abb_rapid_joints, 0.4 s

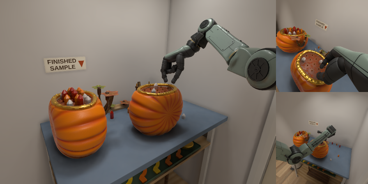R joints 40 35 80 37 -97 -34, 639 -276 246, -5 26 -96, 98 18 0, 6, tips 21 39 148, 21 75 150, 8 53 81, -13 49 73. Torso joints 750. Base. Camera 272 337 414, 64 -70 -31, -73 -68 2
MoveAbsJ [39.7,34.9,80.3,36.9,-97.3,-33.8], vmax, fine, tool0;
g_MoveTo 5.8;
Set_thumb [20.7,38.7,148.3];
Set_index [21.4,74.6,149.5];
Set_middle [8.4,52.5,80.6];
Set_ring [-13.3,49.2,73.4];
Set_torso [749.8];
Set_base [0.0,0.0,0.0];

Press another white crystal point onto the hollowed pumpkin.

MoveAbsJ [44.1,34.8,78.1,26.5,-87.1,-40.2], vmax, fine, tool0;
g_MoveTo 8.0;
Set_thumb [20.0,36.7,148.1];
Set_index [21.0,75.0,149.7];
Set_middle [8.4,52.0,88.1];
Set_ring [-13.3,48.2,79.4];
